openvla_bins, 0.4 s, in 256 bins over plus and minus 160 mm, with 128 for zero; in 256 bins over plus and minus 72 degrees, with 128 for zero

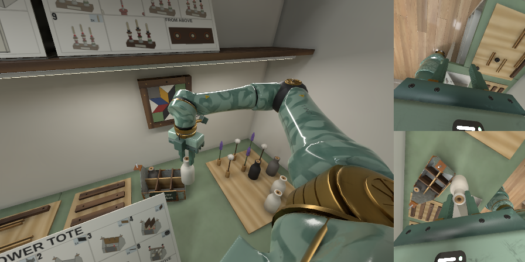R -36 104 503, -1 83 56, 87 29 -41, 27. L -626 392 137, 0 83 56, -42 -51 75, 50. Base. Head -42 34. Camera 1461, 0 -83 -56

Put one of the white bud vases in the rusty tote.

65 120 154 128 124 126 50 128 128 128 128 128 128 115 128 128 128 128 128
